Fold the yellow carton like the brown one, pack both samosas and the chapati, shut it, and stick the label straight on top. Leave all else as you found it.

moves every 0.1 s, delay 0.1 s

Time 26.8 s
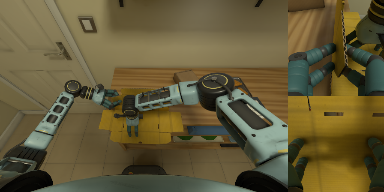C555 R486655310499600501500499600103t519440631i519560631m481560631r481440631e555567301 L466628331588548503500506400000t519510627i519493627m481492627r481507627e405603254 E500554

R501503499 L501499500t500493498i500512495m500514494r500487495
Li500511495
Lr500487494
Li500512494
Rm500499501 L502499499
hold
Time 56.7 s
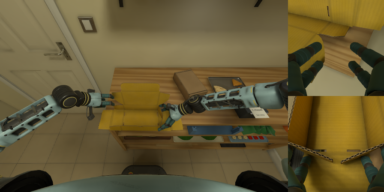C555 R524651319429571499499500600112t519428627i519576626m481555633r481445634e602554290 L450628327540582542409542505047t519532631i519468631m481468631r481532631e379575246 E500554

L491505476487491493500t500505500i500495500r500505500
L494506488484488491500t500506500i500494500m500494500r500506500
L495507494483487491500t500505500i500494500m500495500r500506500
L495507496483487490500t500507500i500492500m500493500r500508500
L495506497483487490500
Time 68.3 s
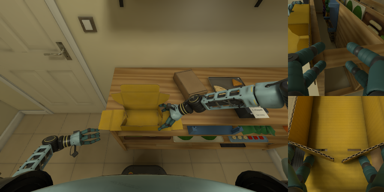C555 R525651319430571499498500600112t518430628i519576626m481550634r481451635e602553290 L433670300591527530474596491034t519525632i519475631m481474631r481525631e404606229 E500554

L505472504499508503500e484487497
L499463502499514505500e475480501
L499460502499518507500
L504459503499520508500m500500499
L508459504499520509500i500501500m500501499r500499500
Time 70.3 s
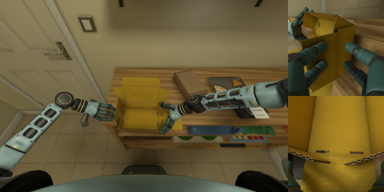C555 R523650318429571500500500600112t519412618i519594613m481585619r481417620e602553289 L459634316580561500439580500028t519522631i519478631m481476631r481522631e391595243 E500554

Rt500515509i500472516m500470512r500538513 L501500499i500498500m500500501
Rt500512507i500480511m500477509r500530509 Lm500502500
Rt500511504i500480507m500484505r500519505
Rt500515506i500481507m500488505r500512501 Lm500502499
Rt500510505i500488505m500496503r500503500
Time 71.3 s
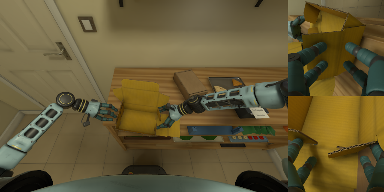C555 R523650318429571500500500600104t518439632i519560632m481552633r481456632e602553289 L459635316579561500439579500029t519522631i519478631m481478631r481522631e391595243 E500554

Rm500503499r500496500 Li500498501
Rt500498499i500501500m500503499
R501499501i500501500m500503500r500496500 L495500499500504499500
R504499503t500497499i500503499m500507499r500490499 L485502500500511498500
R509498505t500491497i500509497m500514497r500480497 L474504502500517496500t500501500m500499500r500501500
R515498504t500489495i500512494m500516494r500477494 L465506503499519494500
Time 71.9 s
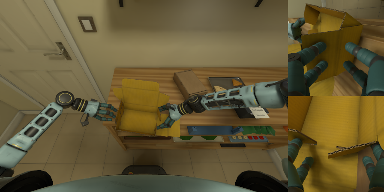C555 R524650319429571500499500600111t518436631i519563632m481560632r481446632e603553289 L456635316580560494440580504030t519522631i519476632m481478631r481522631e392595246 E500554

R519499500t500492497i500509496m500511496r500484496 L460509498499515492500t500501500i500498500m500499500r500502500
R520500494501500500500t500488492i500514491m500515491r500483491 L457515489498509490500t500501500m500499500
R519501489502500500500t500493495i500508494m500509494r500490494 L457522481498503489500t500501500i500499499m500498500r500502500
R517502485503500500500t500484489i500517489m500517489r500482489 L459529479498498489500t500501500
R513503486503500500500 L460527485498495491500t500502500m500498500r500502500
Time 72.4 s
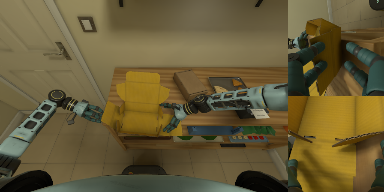C555 R532650318429571501500499600112t518420622i519579623m481579623r481421623e608552284 L439641312586548480453588511033t519524631i519475631m481476631r481524631e393595248 E500554

R508502491 L459518495500493496500
Rt500497498r500497497 L465500504502493503500t500503500i500498500m500497500r500503500
L479480511505494512500t500502500e480480491
L495465513507496518500t500503500i500496500m500496500r500503500
L506458512508497522500
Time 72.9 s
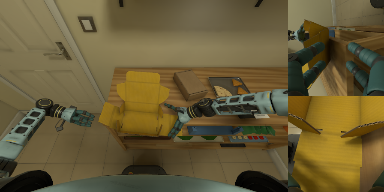C555 R534651315429571502500497600112t518409615i519591616m481590616r481409616e610553282 L425643313586550489451587509038t519527631i519474631m481473631r481527631e388590245 E500554

L513458511508497522500t500504500i500495500m500496500r500504500
L519462509508497522500i500497500
L526469507509497521500t500505500i500495500m500495500r500506500
L532476504509497521500
L538481502509497521500t500506500i500493500m500493500r500507500
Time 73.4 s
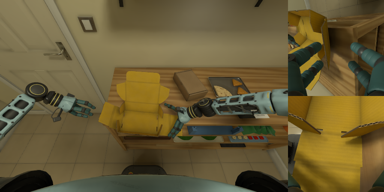C555 R534651315429571502500497600112t518409615i519591615m481590616r481410616e610553282 L432628318565576500425564515049t519533631i519468631m481468631r481532631e381579243 E500554

L542485500508497521500i500495500m500495500r500505500
L544487499508497521500t500506500i500493500m500493500r500507500
L545489499508497521500
L547491500509496521500t500506500i500493500m500493500r500507500
L551493501509496522500t500505500
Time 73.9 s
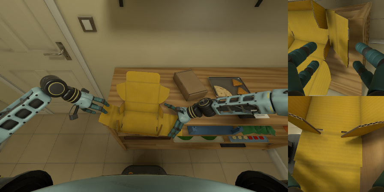C555 R534651315429571502500497600112t518409615i519591615m481590616r481410616e610553282 L449623318536592512408534518064t519540631i519460631m481460631r481540631e385583252 E500554

L554499503509497520500t500506500i500494500m500494500r500506500
L555506505507497516500
L554515507506498512500t500504500i500496500m500496500r500504500
L551521508504499509500
L550524508503499507500t500503500i500496500m500496500r500503500
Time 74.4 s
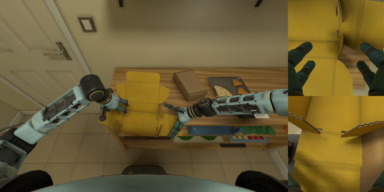C555 R534651315429571502500497600112t518409615i519591615m481590616r481410616e610552282 L471625321511597523402507516078t518548631i519453631m481453631r481547631e405595270 E500554

L548526508502499506500i500497500m500497500
L540522506502500504500
L524514503
hold
hold
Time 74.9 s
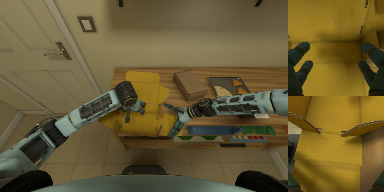C555 R534651315429571502500497600112t518409615i519591615m481590616r481410616e609553282 L488634324503597525401499515084t518550631i519450631m481450631r481549631e419598277 E500554

hold
hold
hold
hold
R500499498 L499500500
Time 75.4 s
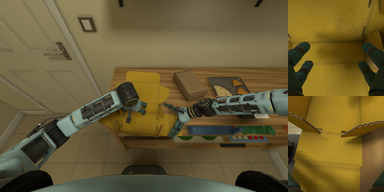C555 R534651315429571502500497600112t518409615i519591615m481590616r481410616e610553282 L488634324504597525401500515084t518550631i519450631m481450631r481549631e419598277 E500554

R501499498 L498499500
hold
hold
hold
L500514497500498500500
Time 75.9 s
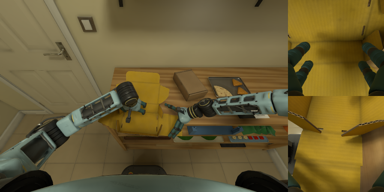C555 R535651315429571502500497600112t518409615i519591615m481590616r481410616e610552282 L487634324504597525401500515084t518550631i519450631m481450631r481549631e419598277 E500554

L502528495500497500500
L503539494500496500500
L504540494501496500500
L503534495
L502526497
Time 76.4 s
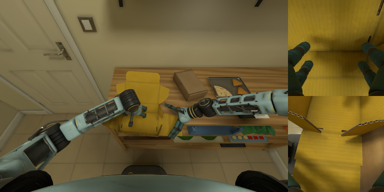C555 R535651315429571502500497600112t518409615i519591615m481590616r481410616e610552282 L489649323502597526401499510084t518550631i519450631m481450631r481549631e420602273 E500554

L500520498
L500516499500498500500
L502510502500492500500
L504506506500487500500
L503506506500488500500
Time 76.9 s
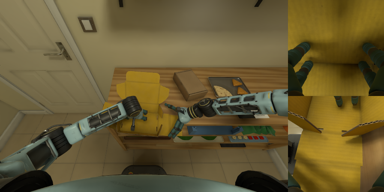C555 R535651315429571502500496600112t518409615i519591615m481590616r481410616e610553283 L490654324502597526400500506085t518552631i519450631m481450631r481549631e423603273 E500554

hold
Lt501495501
Lt501494501i500500501
Lt501493501
Lt501492501
hold
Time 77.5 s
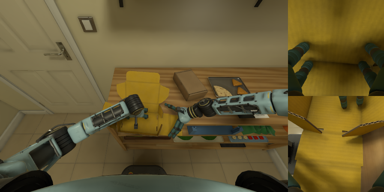C555 R535651316429571502500497600112t518409615i519591615m481590616r481410616e610553283 L490654325500597525400500498088t518553630i519449630m481450631r481549631e424604273 E500554

Lt501491502i500501502
L501503501
R499500501 L501499501t501491502i500502502
R498500499500501500500 L500497499503500500500t500494501i500502501m500501500
R496500493500504500500 L499497495505504500500t500495500i500508500m500507500r500494500
R494499486500507500500 L497496491507507500500t500494500i500514500m500513500r500487500
R493499481500508500500 L496496489507509500500t500493500i500513500m500513500r500487500
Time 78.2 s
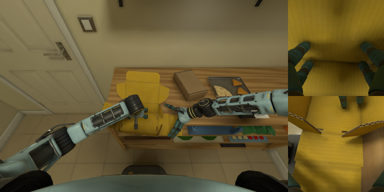C555 R534651314429571504502497600112t518409615i519591615m481590616r481410616e610552280 L490653323500596528400500501077t519546632i519453632m481453631r481547632e422604271 E500554

R494498483500507500500 L497500490506508500500t500505500i500494499m500494500r500506500
R496499490 L497506494504505500500
L499508497r500510499
L499507499
Lt500502499i500495499
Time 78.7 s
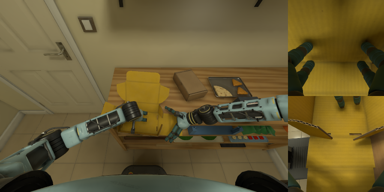C555 R532651310430571509510497599112t518409615i519591615m481590616r481410616e612553280 L490653322503594535400500509079t519549632i519454631m481451632r481549631e419604270 E500554

Li500494500
Li500493500
Lt500502500i500492500
R498501499501501500500 Li500492500
R491505497504505500500 Lt500503500i500491500
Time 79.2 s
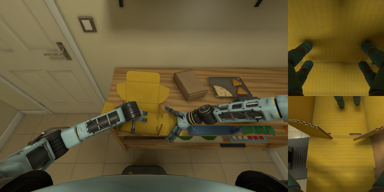C555 R532651310430571509510497599112t518409615i519591615m481590616r481410616e612553280 L490653322503594534400500509079t518549631i519454631m481450632r481550631e419604270 E500554

R483508496506509500500 Li500490499
R478507496506513500500 Lt500503500
R478503498503514500500 Lt500503500i500491499
R486498506498510500500
R493494514494505501500 Lt501503500i500494500
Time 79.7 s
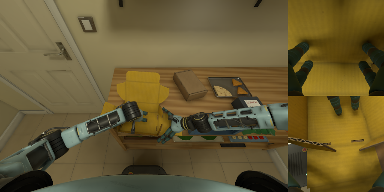C555 R524653310433570524525492596112t518409615i519591615m481590616r481410616e612560279 L490653322503594534400500509086t518550631i519448631m481450632r481550631e419604270 E500554

R499493520493502501500
R500494521493500501500 Li500496500
R498499515493497501500 Li500497500
R495502508493494501500t501501501 Li500498500
R491503504495489501500t501502501e479492520
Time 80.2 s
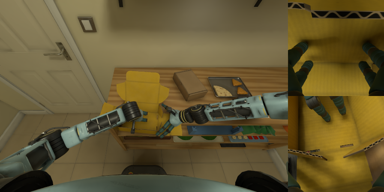C555 R524652316431571513522503598112t518407614i519591615m481590616r481410616e606555285 L490653322503594534400500509087t518550631i519447631m481450632r481550631e419604270 E500554

R489502503497486500500e476493521 Li500499500
R490500500499489500500t501502501e484494514
R493500496i500495503m500495503r500506503e493497506 Li500500501
R498497491502498499500t500501501i500499501m500499501r500501501
R499494488505499499500t500503502i500495504m500495503r500504503 Li500501500
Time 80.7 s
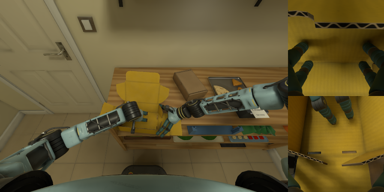C555 R522652315429570504510504599112t519411617i519590616m481587618r481413618e601553290 L490653322503594534400500510087t518551631i519448631m481450632r481550631e418604270 E500554

R500494490t500504503i500495504m500495504r500504503 Li500501500
Rt500505503i500493505m500494504r500506504 Lt501501500
R499498498m500495503r500505503 Lt501501501i500502501
Rt500504502i500495503m500496502r500504502
Rt500504502i500495503m500496502r500504502 Li500503501
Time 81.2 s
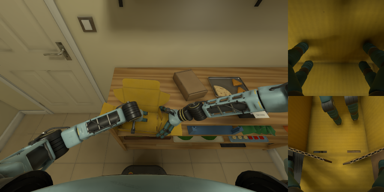C555 R522650313429571507510500600112t518416620i519586619m481581622r481419622e604552288 L490653322503594534400500509087t518551631i519448631m481450632r481550631e419604270 E500554

Rt500505503i500493504m500495503r500505503 Lt501500500
Rt500506504i500492505m500493503r500506503 Li500504500
Rt500506504i500492505r500506503 Li500504501
Rt500506503i500492504m500495502
Rt500506503i500491505m500496502r500504502 Li500505501
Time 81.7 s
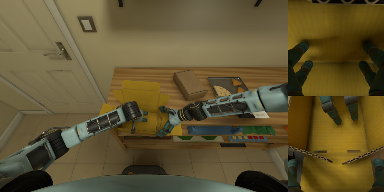C555 R522650313429570507510500600112t518421623i519583621m481573626r481426626e604552288 L490653322503594534400500509087t519551631i519448631m481450632r481550631e419604270 E500554

Lt501499500
Rt500505503i500491505m500496502r500504502 Li500506501
Rt500506503i500489505m500495502r500505502
Rt500507504i500488506m500494503r500506503
Rt500511506i500484508m500491504r500510504 Lt501498500i500507501
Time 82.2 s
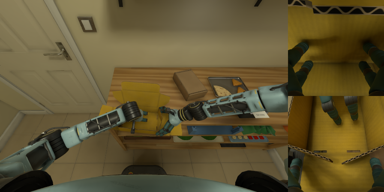C555 R522650313429570507510500600112t518424624i519579623m481567629r481432628e604552288 L489653322503594534400500510087t519551631i519448631m481450632r481550631e418604270 E500554

Rt500513507i500481509m500488505r500512505
Rt501513506i500481509m500490504r500511504 Lt501498501i500508501
Rt501512505i500481508m500491503r500509503
Lt501497501
Li500508501
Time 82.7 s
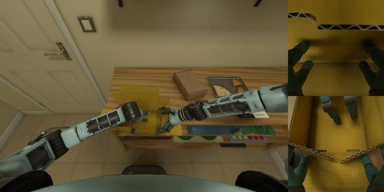C555 R522650313429570507510500600112t519428628i519575625m481553634r481446634e604552288 L489653322503594534400500510087t519552631i519449631m481450632r481550631e418604270 E500554

R496502499 Lt501496501
R496503499 Li500509502
R496505500
R496506500 Lt501495501
R496507500
R496507500 Li500510501
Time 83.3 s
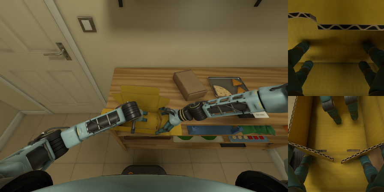C555 R522651314429570507509500600112t519428627i519575625m481553634r481446634e604553288 L489653322503594534400500510087t519551631i519448631m481450632r481550631e418604270 E500554

R497507500 Lt501494500
R497507500t499513505i500480508r500501500
Li500511501
hold
Lt501495501i500512501
hold
Li500512501
L497502500
L497485499
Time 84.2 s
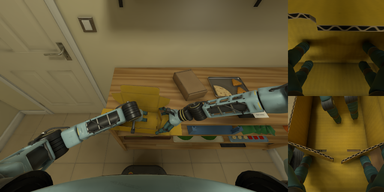C555 R522651314429570507510500600112t519428628i519575625m481553634r481446634e604553288 L489653322503594534400500509085t519550631i519449631m481450632r481550631e418604271 E500554

L496464498500500500500t500497501i500507501r500499501
L489447495499500498500t499500500i500498500m500502500r500498501
L478442492498501496500t499498499i500499499m500504499r500495500
L464447488497502493500i500499499
L451454486496502491500t500496500i500504500m500504500
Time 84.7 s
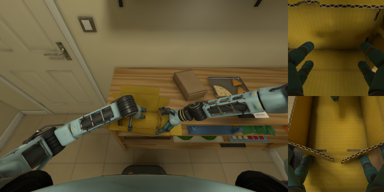C555 R522651314429570507510500600112t519428627i519575626m481553634r481446634e604553288 L485636320506594533401503510073t519545631i519456631m481453631r481547631e411599271 E500554

L442463485495503488500t500495500i500504500m500505500r500495500
L438470486493503485500t500495500i500505500m500506500r500495500
L439481489492504482500t500495500i500504500m500505500r500495500
L442490492491505480500t500495500i500505500m500505500r500495500
L446498496491505479500t500495500i500505500m500505500r500495500
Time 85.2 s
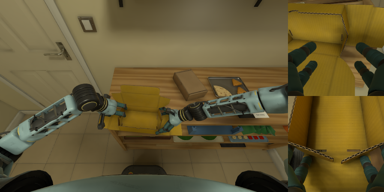C555 R523651314429570507510500600112t519428627i519575625m481553634r481446634e605553288 L462623314528593524404525513061t518538631i519461631m481459631r481541631e384583253 E500554

L449503499491505478500t500495500i500505500m500505500r500495500
L450505500491505478500t500495500i500505500m500505500r500495500
L451507501491504478500t500495500i500505500m500505500r500495500e487460483
L453509501492504478500t500496500i500505500m500505500r500495500e494481487
L457513500492504478500t500496500i500505500m500505500r500495500e501506493
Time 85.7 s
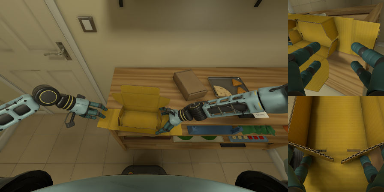C555 R523651314429570507510500600112t519428627i519575625m481553634r481446634e605554288 L439625312560580507420559514045t518530631i519469631m481467631r481533631e374563242 E500554

R497507499 L464520496492505478500t500497500m500505500r500495500e506525495
L472528493491505478500t500497500i500504500m500505500r500495500
L481536489491505478500m500505500r500495500
L489542487491505478500t500496499i500506499m500505499r500495499
L499544486492505480500t500498500i500502500m500503500r500497500
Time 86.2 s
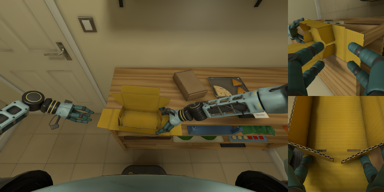C555 R523651313429570507510500600112t519428628i519576625m481553634r481446634e605553288 L428635310581559496442581510036t518526631i519474631m481473631r481527631e380579241 E500554

L505541487493505484500t500496499i500506498m500505499r500495499
L507529491495504490500t500500501i500499500m500501500r500499500
Lt500501500
hold
hold
